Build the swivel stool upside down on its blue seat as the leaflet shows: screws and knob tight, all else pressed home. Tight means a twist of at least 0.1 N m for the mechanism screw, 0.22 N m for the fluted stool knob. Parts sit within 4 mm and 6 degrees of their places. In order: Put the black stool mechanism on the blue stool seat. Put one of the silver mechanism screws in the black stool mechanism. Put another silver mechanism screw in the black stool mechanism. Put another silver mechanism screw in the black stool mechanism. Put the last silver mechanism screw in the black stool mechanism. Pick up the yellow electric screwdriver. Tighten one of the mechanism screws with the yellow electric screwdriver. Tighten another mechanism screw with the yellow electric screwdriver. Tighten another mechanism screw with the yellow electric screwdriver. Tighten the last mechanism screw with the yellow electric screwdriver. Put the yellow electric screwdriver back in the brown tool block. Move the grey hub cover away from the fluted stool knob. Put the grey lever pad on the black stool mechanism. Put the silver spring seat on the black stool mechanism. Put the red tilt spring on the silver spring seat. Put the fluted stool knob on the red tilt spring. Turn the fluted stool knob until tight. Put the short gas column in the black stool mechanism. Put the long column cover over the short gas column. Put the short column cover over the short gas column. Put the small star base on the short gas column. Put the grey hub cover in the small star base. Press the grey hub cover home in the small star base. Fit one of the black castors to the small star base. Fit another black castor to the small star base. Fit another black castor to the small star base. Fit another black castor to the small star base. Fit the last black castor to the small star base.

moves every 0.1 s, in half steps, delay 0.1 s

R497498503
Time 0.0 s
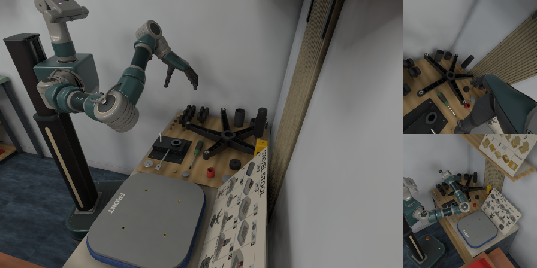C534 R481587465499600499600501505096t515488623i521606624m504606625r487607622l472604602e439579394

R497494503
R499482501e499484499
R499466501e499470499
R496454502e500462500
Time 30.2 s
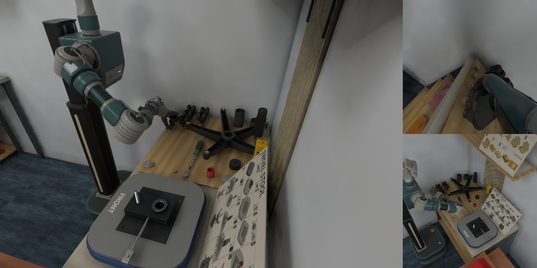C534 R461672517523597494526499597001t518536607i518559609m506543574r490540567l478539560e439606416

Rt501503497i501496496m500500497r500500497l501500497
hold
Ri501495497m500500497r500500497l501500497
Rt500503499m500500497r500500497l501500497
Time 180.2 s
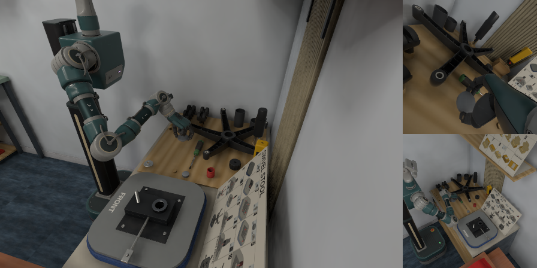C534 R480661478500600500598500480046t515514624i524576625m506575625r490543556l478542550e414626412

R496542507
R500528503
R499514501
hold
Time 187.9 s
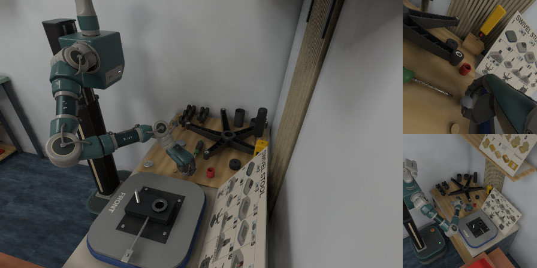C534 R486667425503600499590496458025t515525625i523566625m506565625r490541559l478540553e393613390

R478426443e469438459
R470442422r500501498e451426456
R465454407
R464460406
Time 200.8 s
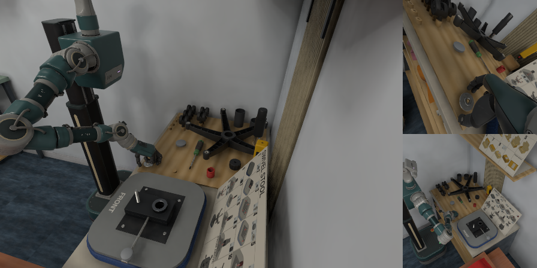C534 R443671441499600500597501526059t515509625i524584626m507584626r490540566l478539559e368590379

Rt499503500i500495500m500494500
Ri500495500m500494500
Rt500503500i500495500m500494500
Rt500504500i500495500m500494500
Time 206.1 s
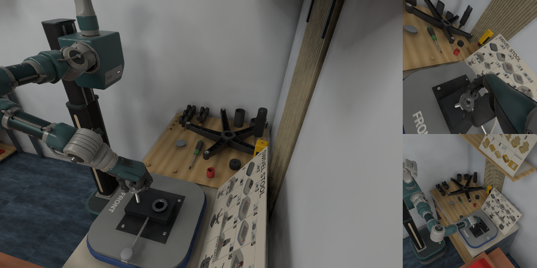C534 R450638373498600499597502526036t514519624i524570625m507569626r490542556l478542551e354556378

R499504504
R500504503
R500504503
hold
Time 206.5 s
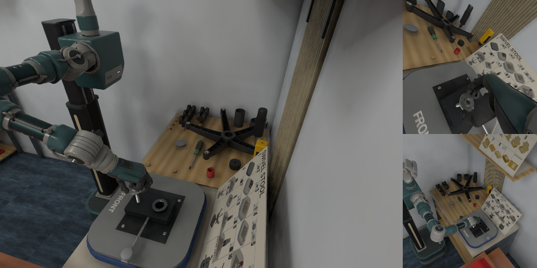C534 R449639373498600499597502526036t514519624i524570625m507569626r490542556l478542551e354556378

R499502504
R497504503
hold
hold
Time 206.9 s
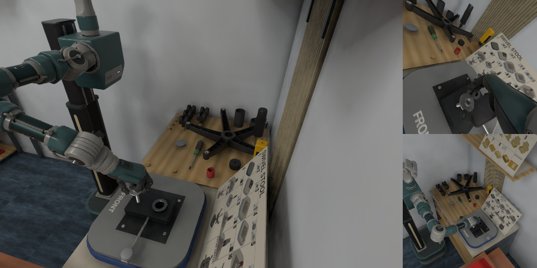C534 R450640373498600499597502526036t514519624i524570625m507569626r490542556l478542551e354557378

Rt502514498i498493498
hold
hold
R500510503
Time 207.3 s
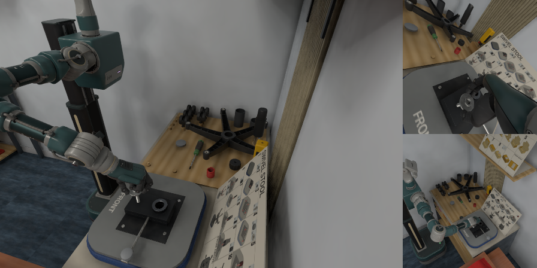C534 R449640373498600499597502526036t515519624i523570625m507569626r490542556l478542551e354557378

R500522503t501510499i500495499m500494498
R499528501
R497528503
R499528504
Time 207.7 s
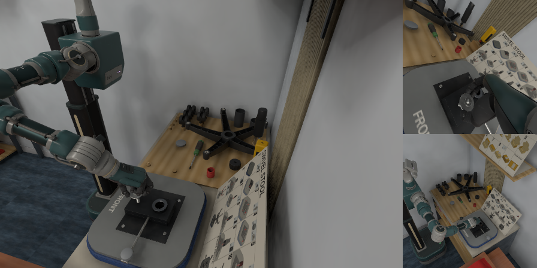C534 R450644373498600499596502526036t515518624i524570625m507569626r490542556l478542551e355558378

R497526503
R497522503t501512498i499494499m499493498
R499518504t501513498
Rt501514497i499493499m499492497
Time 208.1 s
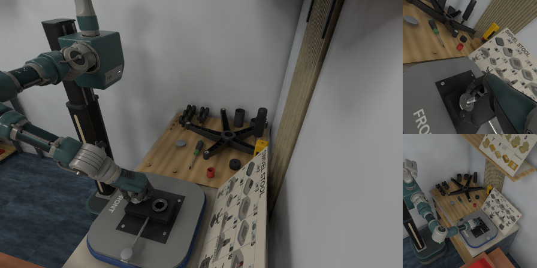C534 R449650373498600499596502526036t515518625i524570625m507569626r490542556l478542551e357561377

R499502501t501515497m500491497
hold
hold
Rt501511498i499494499m500494498
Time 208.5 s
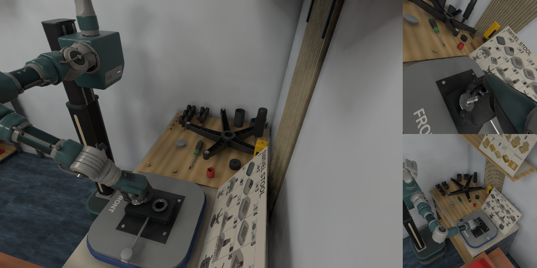C534 R449651373498600499596502526035t515519624i524570625m506569626r490542556l478542551e357562377

Rt500504500i500498500m500498500
Rt500499500i500501500m500501500
Rt500499500i500501500m500501500
Rt500498500i500502500m500502500
Rt500498500i500502500m500502500
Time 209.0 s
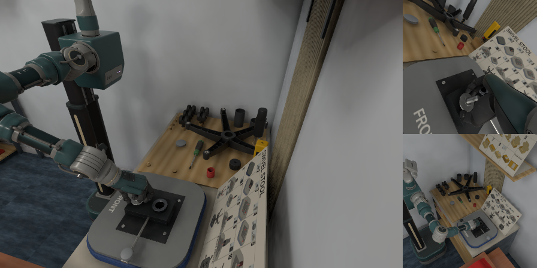C534 R449651373498600499597502526038t516517625i524572626m506570626r490542556l478542551e357562377

Rt500495500i500506500m500507500r500499501l500499501
Rt500492500i500510500m500512499r500497503l501498504
Rt500494500r500498506l500499503
Rt500498500l501498505
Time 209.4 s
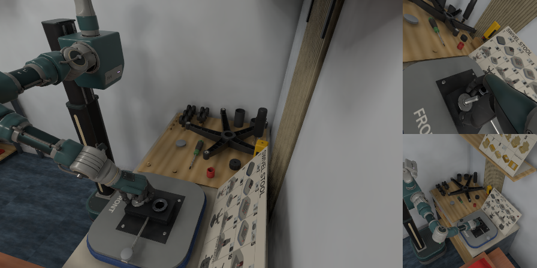C534 R449651373498600499597502526047t516514625i524576626m506575626r490542557l478542551e357562377

Rr500500503l500500503
Rr500500502l500500503
R499494504r500500502l500500502
R499472504r500500502
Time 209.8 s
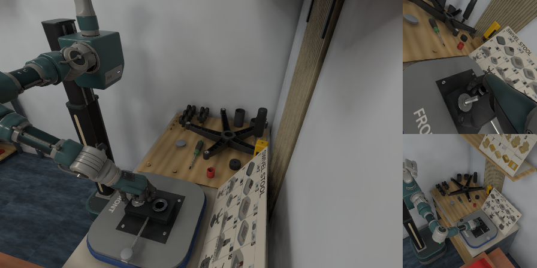C534 R449651373498600499597502526058t515510625i524583626m506584625r490540563l478540557e357562377

R500446503r500500502
R502420504r500500502l501500501
R506408508499502501500
R527420527499508501500
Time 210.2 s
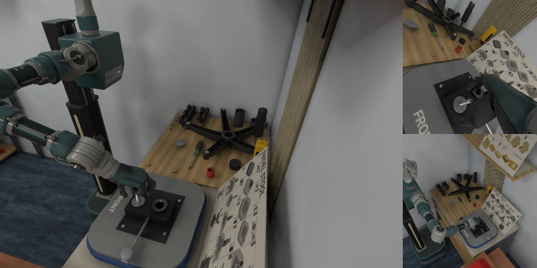C534 R450641373499600499597502526058t515510625i524583626m506584625r490540565l478540558e355557378

R552444547500514500500l500499501
R570482560501518499500
R579512565500522500500
R582526570500524500500
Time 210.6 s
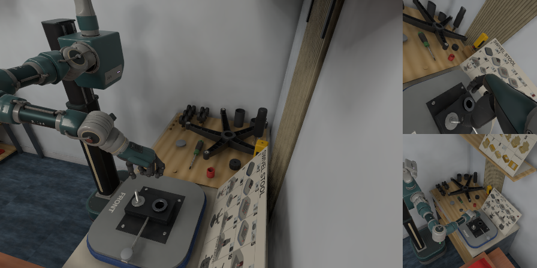C534 R459629381498600498598502517058t515510625i524583626m506584625r490540566l479539560e357560377

R585526570500524497500e576596496
R582524570500522497500e582588504
R581524572499522499500
R579526571500524500500
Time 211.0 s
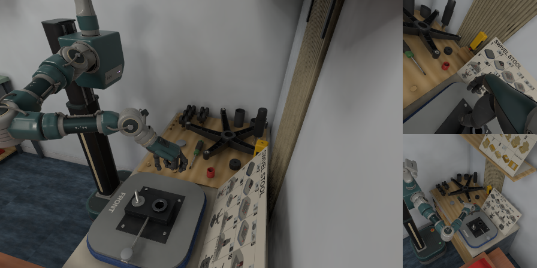C534 R477635395498600499600502501058t515510625i524583626m506584625r490540566l479539560e374580376

R580526569500524497500
R580526569499522499500
R580526569499522499500
R580526569499522499500
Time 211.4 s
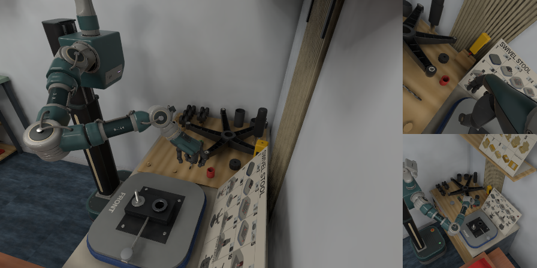C534 R495641410499600499599501483058t515510625i524583626m506584625r490540566l479539560e395597382

R576530568499522499500
R561540555500518500500
R542552537501512499500
R519554517500506497500e514520523
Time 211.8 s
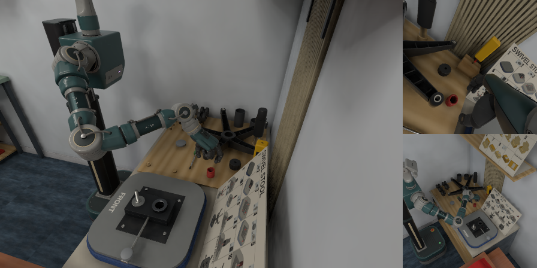C534 R511648423498600500595501469058t515510625i524583626m506584625r490540566l479539560e414608395

R502548507499502499500
R499528501
hold
hold
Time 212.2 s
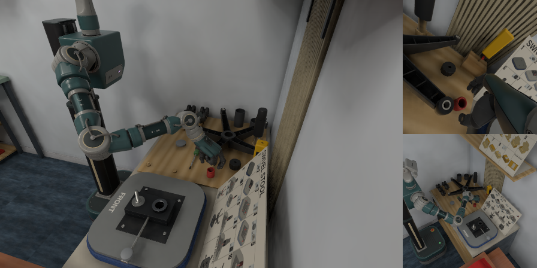C534 R514658425499600500594501466058t515510625i524583626m506584625r490540566l479539560e415611398

hold
hold
R500510500t500502500i500499500m500499500
R500522500t500507500i499497500m500497500r500501499l500500499
R500534500t500502500i500499500m500499500r500501500
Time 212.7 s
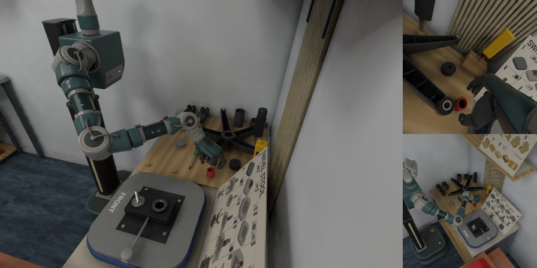C534 R514658425499600500594501466057t515511625i524583626m506584625r490540566l479539560e415612398

R499538501t500507499i500496499m500496499r500500499
R499536501t499498500i500500499m500499500r500500501l501500500
R499528501i500501500
R499514501
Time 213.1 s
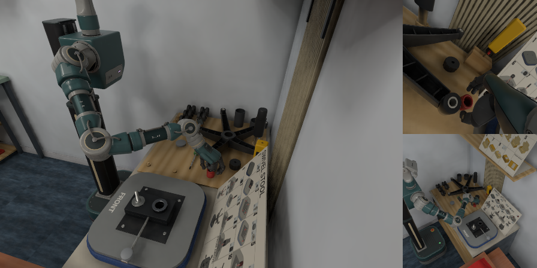C534 R514666425499600500594501466048t515516624i524579625m506580625r490540565l479539559e414614400

Rt500498500m500501500
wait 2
Rt500503500i500497500m500497500
Rt500505500i500495500m500495500
Rt500505500i500495500
